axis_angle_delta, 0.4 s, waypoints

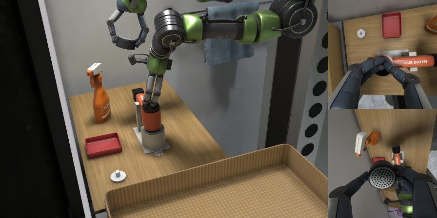R 532 -47 301, 29 11 -95, -95 17 -27, 50, tips 0 -35 144, 12 31 146, -12 32 146. L 523 103 162, 31 7 -95, -23 -96 -15, 2, tips 0 10 146, 12 -5 146, -12 -12 147. Base. Camera 805 982 677, -30 -81 -51, -93 38 -5

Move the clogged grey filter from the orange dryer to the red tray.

right position: 0.0 0.0 0.0; gripper: 3.5; thumb: 0.0 3.4 -1.2; index: 0.0 -2.9 -1.0; middle: 0.0 -2.9 -1.0
left position: 0.0 0.0 0.6; gripper: 0.0; thumb: 0.0 -0.9 -0.4; index: 0.0 0.3 -0.2; middle: 0.0 1.0 -0.4
base: 0.0 0.0 0.0
